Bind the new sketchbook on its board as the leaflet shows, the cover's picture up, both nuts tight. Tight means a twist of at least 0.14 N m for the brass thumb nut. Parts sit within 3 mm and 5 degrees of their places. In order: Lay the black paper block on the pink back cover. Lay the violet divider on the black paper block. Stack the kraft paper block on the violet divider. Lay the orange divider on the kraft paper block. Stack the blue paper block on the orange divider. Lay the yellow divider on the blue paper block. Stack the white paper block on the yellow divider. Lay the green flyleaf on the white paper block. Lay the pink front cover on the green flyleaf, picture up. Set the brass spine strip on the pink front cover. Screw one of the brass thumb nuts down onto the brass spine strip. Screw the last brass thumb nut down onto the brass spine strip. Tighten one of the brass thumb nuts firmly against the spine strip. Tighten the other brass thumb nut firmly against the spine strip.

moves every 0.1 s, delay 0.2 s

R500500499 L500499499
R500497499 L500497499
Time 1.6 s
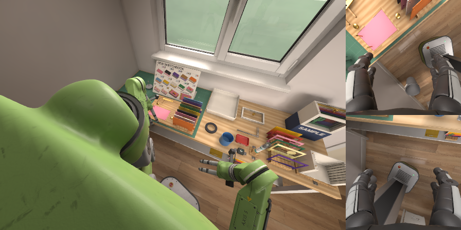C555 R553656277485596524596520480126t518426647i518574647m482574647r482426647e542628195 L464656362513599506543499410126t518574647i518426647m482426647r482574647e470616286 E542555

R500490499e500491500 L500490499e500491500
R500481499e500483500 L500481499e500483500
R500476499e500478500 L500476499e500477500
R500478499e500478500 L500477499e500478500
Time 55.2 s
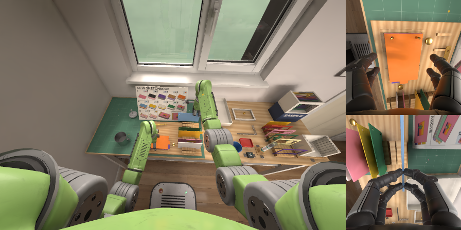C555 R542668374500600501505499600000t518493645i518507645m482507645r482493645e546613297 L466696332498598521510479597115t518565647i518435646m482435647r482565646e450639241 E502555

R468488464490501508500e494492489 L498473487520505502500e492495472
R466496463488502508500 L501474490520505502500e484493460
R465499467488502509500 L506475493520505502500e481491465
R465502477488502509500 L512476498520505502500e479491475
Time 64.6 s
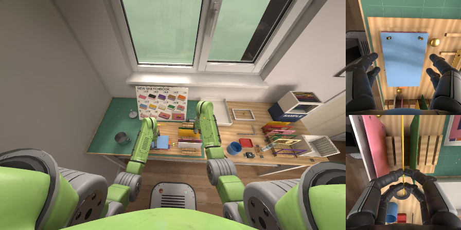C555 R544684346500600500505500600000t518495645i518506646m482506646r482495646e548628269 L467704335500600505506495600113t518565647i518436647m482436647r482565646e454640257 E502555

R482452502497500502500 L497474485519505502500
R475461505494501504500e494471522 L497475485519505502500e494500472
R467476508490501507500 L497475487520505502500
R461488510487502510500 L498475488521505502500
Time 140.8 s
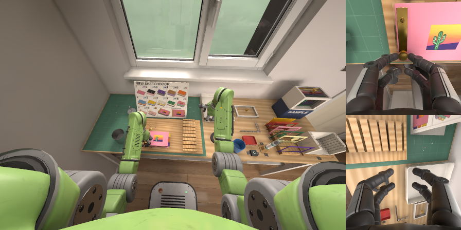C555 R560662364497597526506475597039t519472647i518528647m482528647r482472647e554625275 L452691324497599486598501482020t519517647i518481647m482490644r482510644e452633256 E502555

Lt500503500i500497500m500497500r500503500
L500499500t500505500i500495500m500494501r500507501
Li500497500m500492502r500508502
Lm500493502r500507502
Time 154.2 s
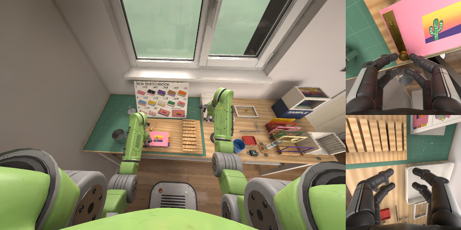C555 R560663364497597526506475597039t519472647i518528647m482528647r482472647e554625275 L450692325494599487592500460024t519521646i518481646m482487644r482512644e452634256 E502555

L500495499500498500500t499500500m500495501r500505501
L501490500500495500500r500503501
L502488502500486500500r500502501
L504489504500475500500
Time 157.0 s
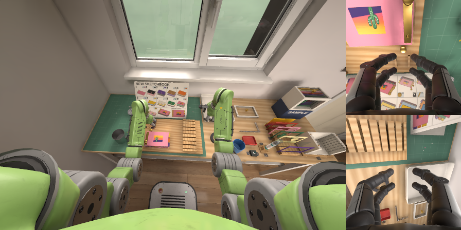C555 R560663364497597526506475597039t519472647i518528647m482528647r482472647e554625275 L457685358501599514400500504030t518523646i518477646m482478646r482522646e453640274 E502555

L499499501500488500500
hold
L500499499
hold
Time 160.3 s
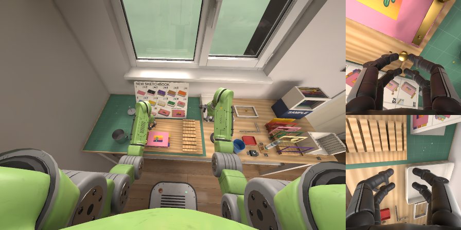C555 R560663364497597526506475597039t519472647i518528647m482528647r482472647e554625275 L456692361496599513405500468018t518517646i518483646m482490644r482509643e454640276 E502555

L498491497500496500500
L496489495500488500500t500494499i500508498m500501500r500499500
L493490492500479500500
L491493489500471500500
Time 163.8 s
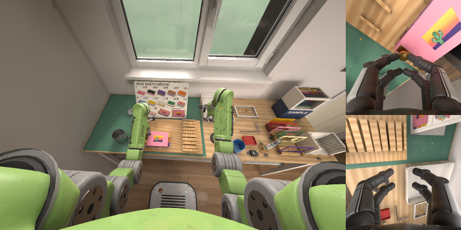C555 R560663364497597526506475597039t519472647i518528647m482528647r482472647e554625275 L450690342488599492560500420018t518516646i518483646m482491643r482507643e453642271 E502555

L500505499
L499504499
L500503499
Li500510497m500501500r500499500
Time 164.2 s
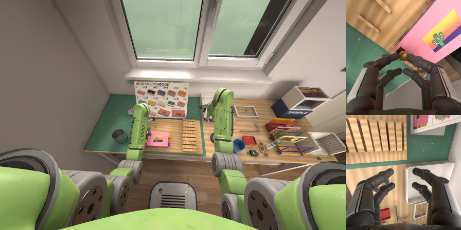C555 R560663364497597526506475597039t519472647i518528647m482528647r482472647e554625275 L450692342489599492560500420018t518516646i518483647m482490644r482507644e453642271 E502555

Li500509497
Lt501493497i500511496m500502499r500498499
Lt501492497i500513495m500504498r500496498
L500500499500501500500t500491497i500514495m500505498r500495498
L500500500500506500500i500513495m500504499r500497498
L499500500500512500500t500492497m500503499
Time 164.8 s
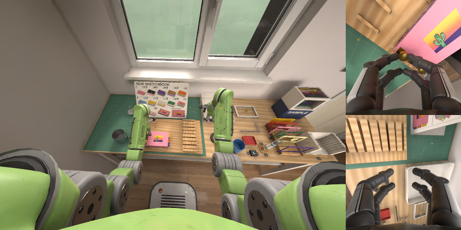C555 R560663364497597526506475597039t519472647i518528647m482528647r482472647e554625275 L450692342489599492560500420017t518516646i518483646m482492643r482505643e453642271 E502555

L499500502500524500500t500493497i500511496m500501499r500499499
L498499503500534500500t500494498i500510497m500499500r500501500
L499499505500543501500i500509497
L499499505500549501500t500495498m500499501r500501501
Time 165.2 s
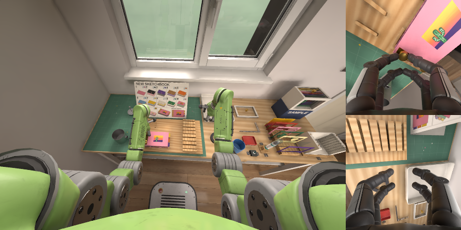C555 R560663364497597526506475597039t519472647i518528647m482528647r482472647e554625275 L449692343488599495539500408017t518516646i518483646m482492643r482506643e453643270 E502555

L501499506500553500500i500508497m500499501
L502499506500556500500
L503499505501556500500r500501500
L504499505501556500500m500499500
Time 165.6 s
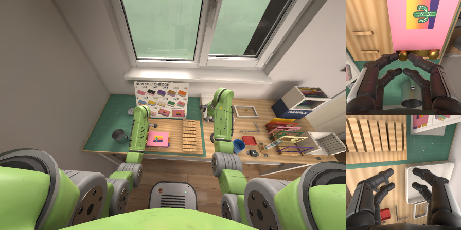C555 R560663364497597526506475597039t519472647i518528647m482528647r482472647e554625275 L449692346487599504470500404018t518517646i518483646m482491644r482507644e453643267 E502555

L505499504500556500500e498504496
L506499503500557500500t500495499i500507498
L507499501500557500500
L507499500500557500500
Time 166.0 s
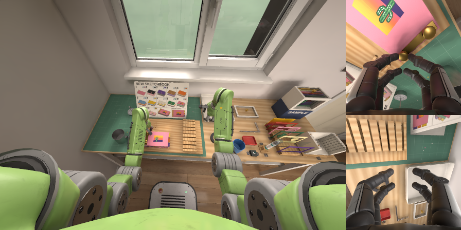C555 R560663364497597526506475597039t519472647i518528647m482528647r482472647e554625275 L451692349492599512416500446018t518517646i518483646m482490644r482508644e452643265 E502555

L507500499500556500500
L507500497501556500500
L507499496501556500500
L506499494500557500500
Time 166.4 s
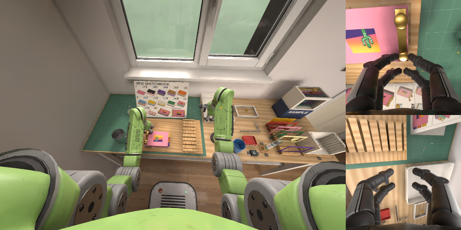C555 R560662364497597526506475597039t519472647i518528647m482528647r482472647e554625275 L454691349504599513405500532018t518516647i518483647m482490644r482508644e452643265 E502555

L505500493500557500500
L504500493500556500500
L502500492500556500500
L501499492500557500500
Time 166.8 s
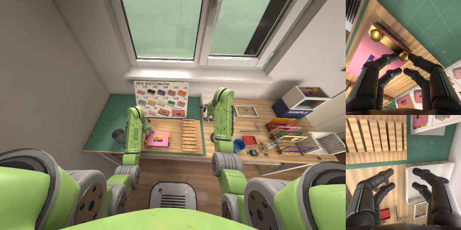C555 R560662364497597526506475597039t519472647i518528647m482528647r482472647e554625275 L457691347512599507448500586018t518517647i518483646m482490644r482508644e451642266 E502555

L499499492500557500500
L498500492500557500500
L497500493500557500500
L495499493500557500500
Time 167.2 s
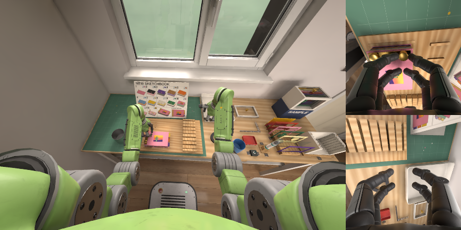C555 R560662364497597526506475597039t519472647i518528647m482528647r482472647e554625275 L457691344513599495535500594018t518517647i518483647m482490644r482508644e451638270 E502555

L494499494501557500500
L493500496501556500500
L493500497500555501500
L494499498500551501500t500496498i500505498
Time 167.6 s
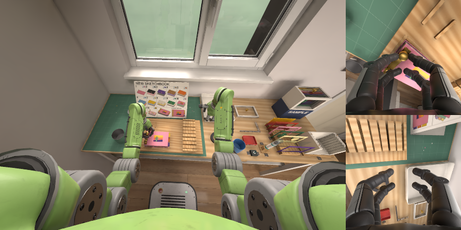C555 R560662364497597526506475597039t519472647i518528647m482528647r482472647e554625275 L455691341507599488587500549018t518516647i518483647m482490644r482508644e451636272 E502555

L495499499500540500500t500499499i500502499
L496500500500527500500t500501500i500499500
L498499500500513500500t500502500m500498500r500502500
L500499499500504500500t500502500i500498500m500497500r500503500
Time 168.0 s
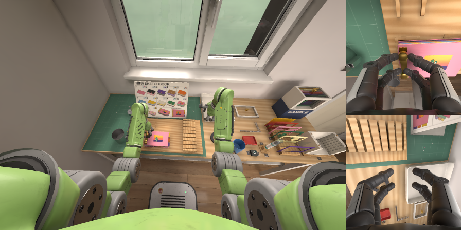C555 R560662364497597526506475597039t519472647i518528647m482528647r482472647e554625275 L452691341497599486597500477019t518517646i518482647m482490644r482508644e452633272 E502555

Lt500502500i500497500m500497500r500504500
Lt500505500i500495500m500494501r500508501
Lt500504500i500497500m500492502r500510502
Lm500493502r500509502
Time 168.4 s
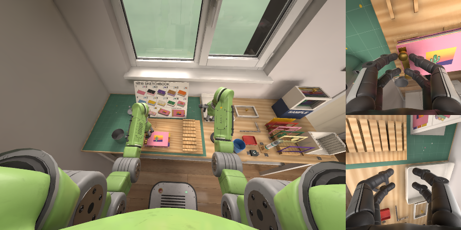C555 R560662364497597526506475597039t519472647i518528647m482528647r482472647e554625275 L452691341496599487596500470024t518520647i518479647m482487644r482511644e452633272 E502555

L500499499500496500500m500495502
L501499499500488500500m500497501r500503501
L503498499500475500500r500502501
L505497499500460500500
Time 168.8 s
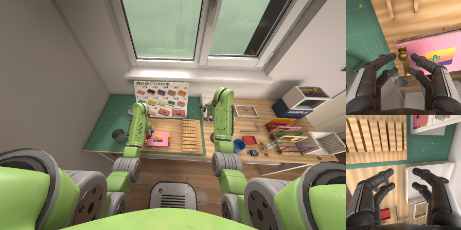C555 R560662364497597526506475597039t519472647i518528647m482528647r482472647e554625275 L452691341496599486597500474030t518523647i518477647m482479646r482521646e452633272 E502555

L506495500501449500500m500499500
L507495500500444500500
L507495502500441500500
L506496504500441500500
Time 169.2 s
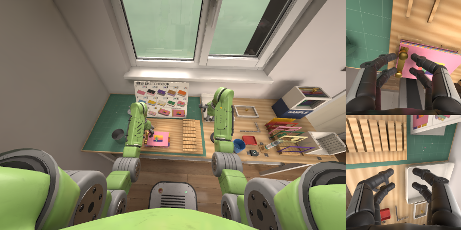C555 R560662364497597526506475597039t519472647i518528647m482528647r482472647e554625275 L454690341503599487597500522030t518523647i518477647m482478647r482522647e452634272 E502555

L504497505501441500500
L503497506501441500500
L502498506500440499500
L501499507500440499500
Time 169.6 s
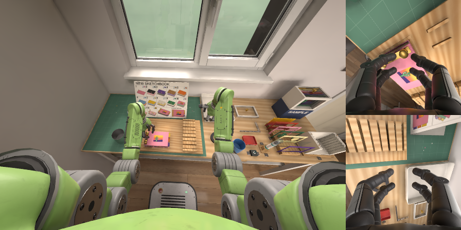C555 R560662364497597526506475597039t519472647i518528647m482528647r482472647e554625275 L457689343512599495540500592030t518523647i518477647m482477647r482522647e451639270 E502555

L499500507500440500500
L497499506500441500500
L496499505500441500500
L494500504500441500500
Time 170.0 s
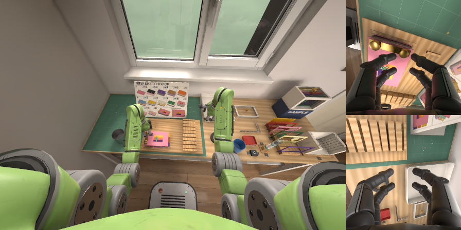C555 R560662364497597526506475597039t519472647i518528647m482528647r482472647e554625275 L457688346513599505468500595030t518523647i518477647m482477647r482522647e451641268 E502555

L493500503500440500500
L493500502501440500500
L493501500501440500500
L492502499500441500500
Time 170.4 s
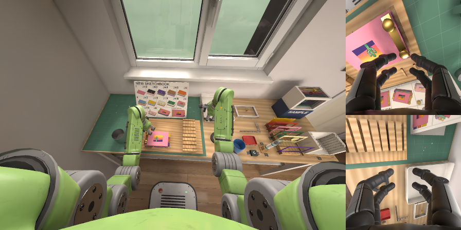C555 R560662364497597526506475597039t519472647i518528647m482528647r482472647e554625275 L454689349504599513404500529030t518523647i518477647m482477647r482522647e452643265 E502555

L492503497500441500500
L493503496500441500500
L494504494500440500500
L495504493500440500500
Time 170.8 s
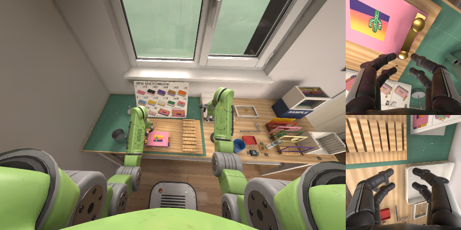C555 R560662364497597526506475597039t519472647i518528647m482528647r482472647e554625275 L451690349492599512414500449030t518523647i518477647m482477647r482522647e453643266 E502555

L497503492500440500500
L499501491501441500500
L500500492501444500500t500494500i500506500m500506500r500494500
L500500492500450500500t500489500i500511500m500511500r500490500
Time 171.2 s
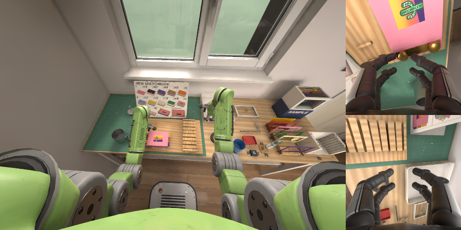C555 R560662364497597526506475597039t519472647i518528647m482528647r482472647e554625275 L449691346486599502482500402030t518523647i518477647m482477647r482522647e453643269 E502555

L501499495500462500500t500497499i500506499m500505499r500494499
L501500496500477500500t500493497i500512495m500511495r500488495
L500500497500489500500t500488494i500519491m500516492r500484492
Lt500487495i500519492m500515493r500485493
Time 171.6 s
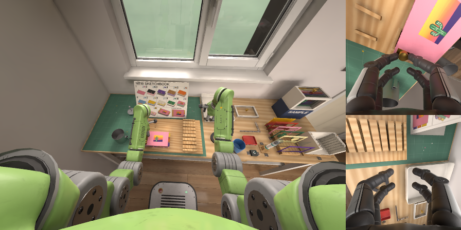C555 R560662364497597526506475597039t519472647i518528647m482528647r482472647e554625275 L449691343487599494543500410019t518518646i518482647m482485646r482515646e453642271 E502555

Lt500487495i500519492m500510496
Lm500508497r500492497
L500499499
L500499499500504500500t500490497i500516494m500505499r500495499
L499499500500512500500t500492497i500514495m500502499r500497499
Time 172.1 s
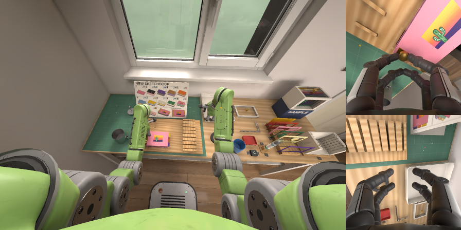C555 R560662364497597526506475597039t519472647i518528647m482528647r482472647e554625275 L449691343487599493549500413016t518516646i518483646m482494642r482506642e453642271 E502555

L499499502500524500500t500493498i500512496m500501500r500499500
L499499504500538500500t500494498i500511496m500500501r500499500
L499499505500549500500t500495498i500510497m500499500r500501500
L500499506500554500500i500509497r500501500
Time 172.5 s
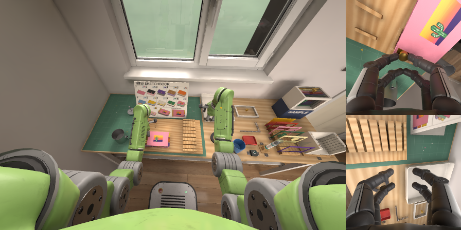C555 R560662364497597526506475597039t519472647i518528647m482528647r482472647e554625275 L449691343486599495533500406017t519516646i518483646m482493643r482506643e453643270 E502555

L502499506500556500500m500499500
L503499506500557500500t500495498r500501500
L504499505500557500500
L505499504500556500500i500508498r500501501
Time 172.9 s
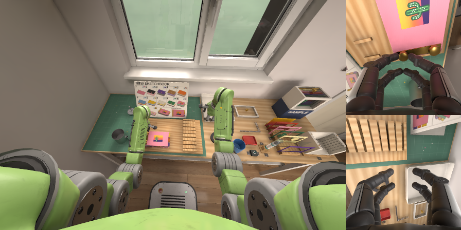C555 R560662364497597526506475597039t519472647i518528647m482528647r482472647e554625275 L449691347487599506453500412018t519516646i518483646m482492643r482508643e453643267 E502555

L506499503500556500500
L507499501500556500500
L508499500500557500500i500508497m500499500
L508499498500557500500t500495499
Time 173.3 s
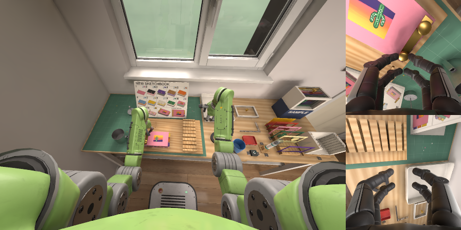C555 R560662364497597526506475597039t519472647i518528647m482528647r482472647e554625275 L452691349495599513404499472018t519517646i518483647m482492644r482509644e452643265 E502555

L507499497500557500500
L507499496500557500500i500507498
L506499495500557500500
L505499493500556500500
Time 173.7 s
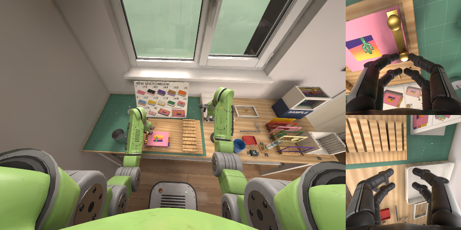C555 R560662364497597526506475597039t519472647i518528647m482528647r482472647e554625275 L455691349505599513409499540018t519517647i518484646m482491644r482509644e452643265 E502555

L503500492500556500500
L502500492500557500500e499497509
L501499492500557500500e499497510
L500499491500557500500e500497510
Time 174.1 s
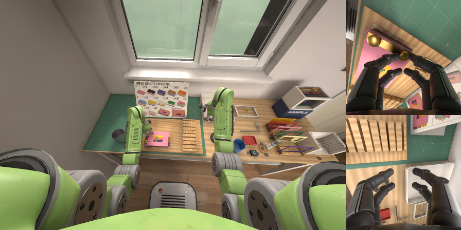C555 R560662364497597526506475597039t519472647i518528647m482528647r482472647e554625275 L457691346513599504475500597018t519517647i518483647m482491644r482509644e451641268 E502555

L498500492500556500500e500495509
L497500492500556500500
L496499493500557500500
L494500494500557500500
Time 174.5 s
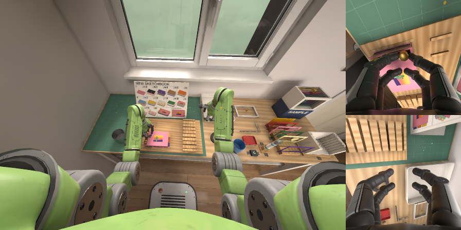C555 R560663364497597526506475597039t519472647i518528647m482528647r482472647e554625275 L457692343512599493552500586018t519517647i518483647m482491644r482509644e451639270 E502555

L493500495500556500500
L493500497500556501500
L494499498500552501500
L494499499500544500500
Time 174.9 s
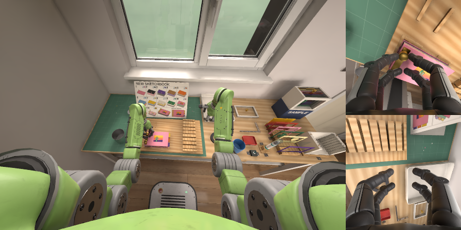C555 R560663364497597526506475597039t519472647i518528647m482528647r482472647e554625275 L454692341504599487597500523018t519517647i518483647m482491644r482509644e452637272 E502555

L496500499500530500500t500498499i500504499
L498500499500516500500t500501500i500501500
L499499499500506500500t500501500i500499500m500499500r500501500
L500499499500502500500t500502500i500499500m500498500r500502500
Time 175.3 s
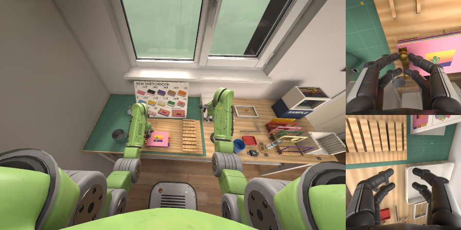C555 R560663364497597526506475597039t519472647i518528647m482528647r482472647e554625275 L452692341496599487596500472018t519517647i518483647m482491644r482509644e452635272 E502555

Lt500502500i500498499m500497500r500503500
L500500499t500503500i500497499m500496500r500504500
Lt500504500i500495500m500492502r500509501
Li500496500m500491502r500510502
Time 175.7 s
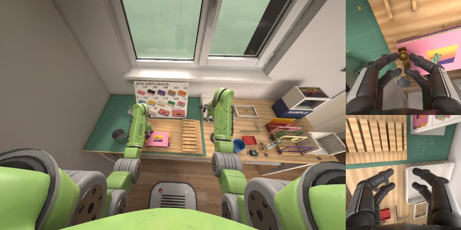C555 R560663364497597526506475597039t519472647i518528647m482528647r482472647e554625275 L452692341495599487594500466022t519519647i518481647m482489644r482510644e452635272 E502555

L500499499500498500500i500498500m500493502r500508502
L501498499500491500500t499500500m500495501r500505501
L502498499500481500500m500497501
L505497499500466500500
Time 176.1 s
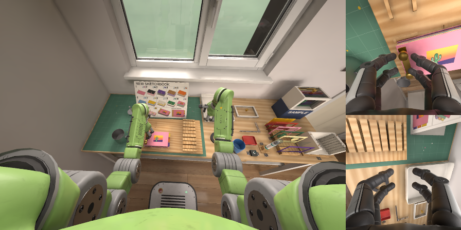C555 R560663364497597526506475597039t519472647i518528647m482528647r482472647e554625275 L452692341495599487595500468030t519523647i518477647m482480646r482521646e452635272 E502555

L506496499500453500500
L507495500500445500500
L507495502500442500500
L507495503500441500500
